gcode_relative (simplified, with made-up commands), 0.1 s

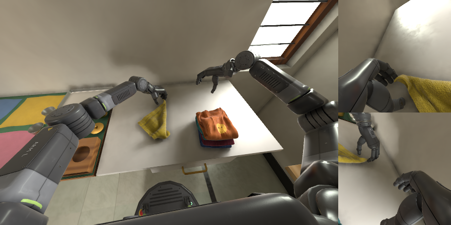R 566 -283 992, 8 7 -99, 76 64 11, 80, tips 15 -1 124, 21 94 125, 4 94 126, -12 95 121, -28 96 107. L 628 -36 858, 5 -7 -100, -57 82 -9, 42, tips 15 -18 124, 21 -75 125, 4 -74 125, -13 -74 122, -28 -77 109. Base. Head -8 48. Camera 91 -13 1380, 63 -9 -77, -14 -99 0

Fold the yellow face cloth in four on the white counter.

T1 G91 G1 X0.3 Y1.6 Z-0.2 A0.0 B0.0 C0.0 S79.8
T1 M100 (thumb) 0.0 1.5 0.0
T1 M100 (index) 0.1 -1.0 0.1
T1 M100 (middle) 0.0 -1.6 0.0
T1 M100 (ring) 0.0 -1.6 0.3
T1 M100 (little) -0.4 -1.8 1.1
T2 G91 G1 X0.1 Y0.2 Z4.4 A0.0 B0.0 C0.0 S40.8
